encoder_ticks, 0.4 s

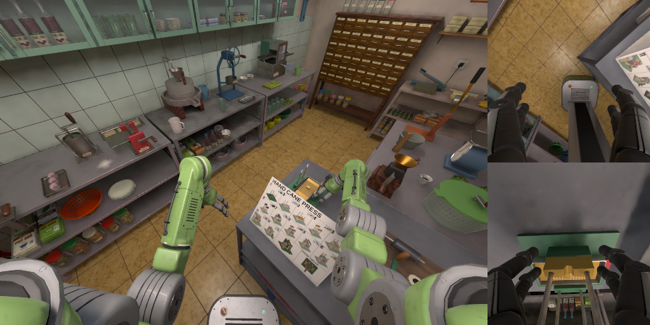R joints 29 34 26 25 44 -97 -135, 618 -422 72, 19 18 -96, -69 72 0, 92, tips 18 -54 146, 18 54 147, -18 55 147, -18 -54 147. L joints -8 -37 95 55 119 149 -143, 435 148 214, 0 0 -100, 0 -100 0, 126, tips 18 74 147, 18 -74 147, -18 -74 147, -18 74 147. Torso joints 806. Base. Camera 114 -1 833, 69 1 -72, 1 -100 0
2378,2430,2349,2332,2552,948,510,92,18,-54,146,18,54,147,-18,55,147,-18,-54,147,1959,1629,3128,2675,3400,3746,417,126,18,74,147,18,-74,147,-18,-74,147,-18,74,147,806,0,0,2048

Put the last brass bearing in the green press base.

2378,2412,2389,2339,2567,911,534,93,18,-54,146,18,55,147,-18,54,147,-18,-54,147,1959,1628,3129,2675,3400,3746,417,126,18,74,147,18,-74,147,-18,-74,147,-18,74,147,806,0,0,2048
